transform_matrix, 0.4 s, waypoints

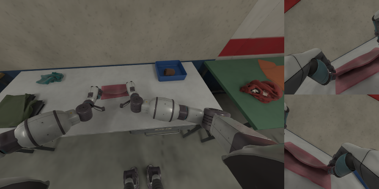R 679 45 852, 59 9 -80, 80 5 60, 0, tips 21 49 154, 31 63 155, 7 63 154. L 658 293 854, 60 -2 -80, -80 -5 -60, 0, tips 22 -48 153, 31 -64 155, 6 -51 149. Base. Head -6 54. Camera 156 -7 1486, 58 -6 -81, -10 -100 0
right matrix: -0.095 0.799 0.594 0.679 0.995 0.052 0.090 0.045 0.041 0.599 -0.800 0.852; gripper: 0.000; thumb: 0.021 0.049 0.154; index: 0.031 0.063 0.155; middle: 0.007 0.063 0.154
left matrix: 0.031 -0.798 0.602 0.658 -0.999 -0.052 -0.017 0.293 0.044 -0.600 -0.799 0.854; gripper: 0.000; thumb: 0.022 -0.048 0.153; index: 0.031 -0.064 0.155; middle: 0.006 -0.051 0.149
base: 0.000 0.000 0.000
head: -0.100 0.951

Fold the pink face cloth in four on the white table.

right matrix: -0.094 0.764 0.639 0.668 0.995 0.049 0.088 0.045 0.036 0.644 -0.765 0.841; thumb: 0.027 0.090 0.134; index: 0.028 0.037 0.143; middle: 0.007 0.052 0.148
left matrix: 0.019 -0.761 0.648 0.642 -0.999 -0.041 -0.018 0.295 0.040 -0.647 -0.761 0.841; thumb: 0.026 -0.085 0.136; index: 0.028 -0.035 0.142; middle: 0.007 -0.050 0.148
head: -0.097 0.949
